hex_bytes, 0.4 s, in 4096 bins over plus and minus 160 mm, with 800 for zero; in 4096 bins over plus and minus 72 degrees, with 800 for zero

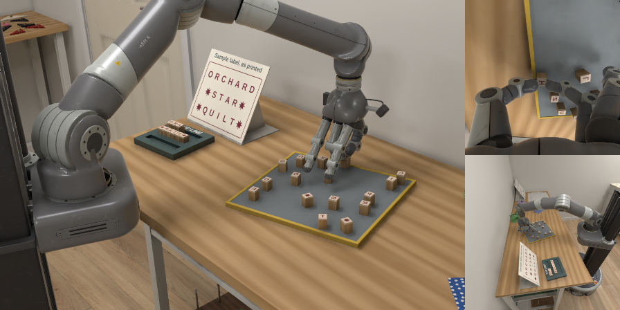R 236 707 1423, -3 100 -3, -66 -5 -75, 12, tips 0 -20 158, 30 115 165, 0 15 160, -30 115 165. Base. Camera 748, -2 44 90, 100 5 0

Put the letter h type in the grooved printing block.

7A783A66B800800800FFF80080080080078784C8007F48008007CC81E800800800
